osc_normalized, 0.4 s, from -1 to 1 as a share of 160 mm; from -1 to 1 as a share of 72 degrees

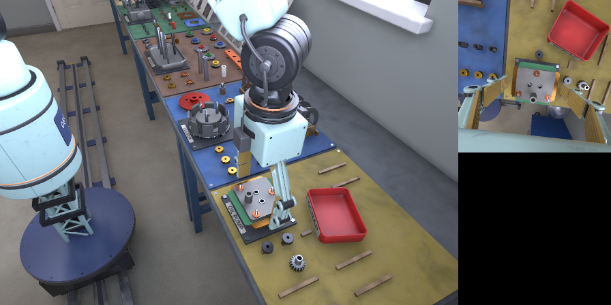R 568 -597 60, 0 1 -100, 1 -100 -1, 145. Camera 344 -944 584, 29 66 -69, 92 -40 0

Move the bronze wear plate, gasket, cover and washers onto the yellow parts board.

[0.003, -0.002, -0.047, 0.000, 0.000, 0.000, -0.64]
